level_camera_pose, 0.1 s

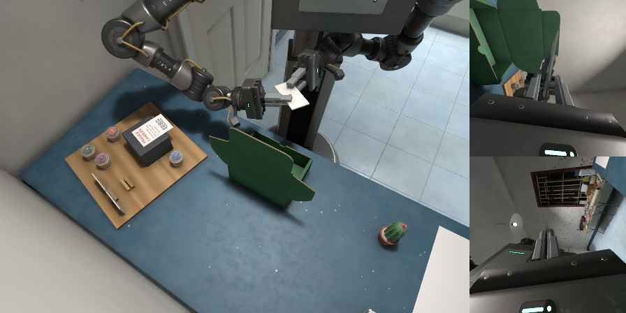R 118 622 537, 95 -20 -26, 15 96 -22, 2. L 136 634 593, -61 -9 -79, -15 -96 22, 27. Base. Camera 857, -4 86 50, 100 4 0
R529656384595480474515596478002 L534658398439491421485404522027 B500500500

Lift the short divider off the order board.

R529656384595480474515596478004 L534658398439491421485404522024
